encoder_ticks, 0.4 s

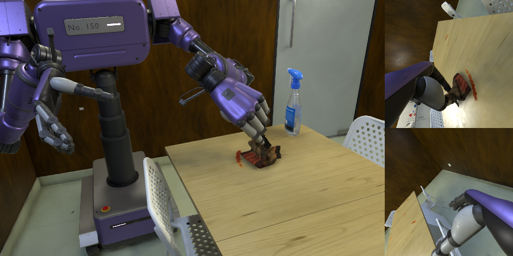R joints 35 15 -35 132 4 -95 125, 757 -70 978, 55 74 -39, 64 -68 -37, 168, tips 26 -19 216, 37 182 218, 7 183 219, -22 184 213, -49 181 180. L joints 48 38 -43 110 6 -101 21, 816 489 817, 2 60 -80, -100 0 -2, 0, tips 27 -68 216, 29 -96 218, 12 -79 110, -17 -76 98, -39 -73 88. Torso joints 367. Camera 1632 -2 1272, -88 26 -40, 31 95 -6
2450,2216,1654,3549,2091,969,3467,168,26,-19,216,37,182,218,7,183,219,-22,184,213,-49,181,180,2595,2483,1563,3295,2113,897,2289,0,27,-68,216,29,-96,218,12,-79,110,-17,-76,98,-39,-73,88,367

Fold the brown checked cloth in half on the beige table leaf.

2450,2216,1654,3549,2092,969,3466,168,26,-18,216,37,182,218,7,183,219,-22,184,213,-49,181,180,2648,2453,1554,3275,2123,863,2273,0,27,-77,213,30,-87,215,12,-79,110,-18,-76,98,-38,-73,88,367
